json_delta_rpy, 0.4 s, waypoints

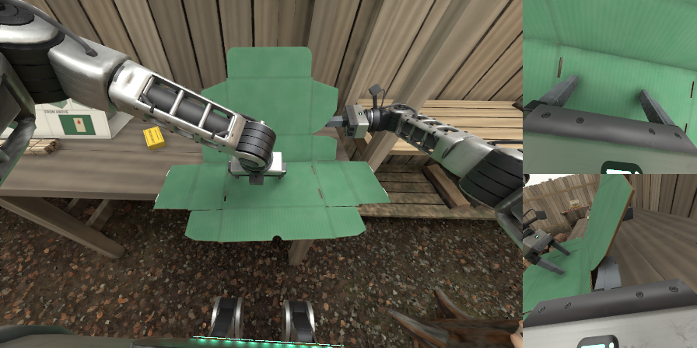R 608 -160 909, 14 98 -15, 99 -14 2, 0. L 443 27 838, 47 1 -88, 2 -100 0, 110. Base. Head 3 48. Camera 117 4 1208, 66 3 -75, 4 -100 0

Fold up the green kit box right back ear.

{"right": {"position": {"x": 14.1, "y": -16.8, "z": -16.7}, "rotation": {"roll": -3.0, "pitch": 0.2, "yaw": -5.0}}, "left": {"position": {"x": 2.0, "y": 1.1, "z": -7.7}, "rotation": {"roll": -0.3, "pitch": 9.3, "yaw": 0.0}}, "base": {"forward": 0.1, "left": 0.0, "turn_left": 0.0}}
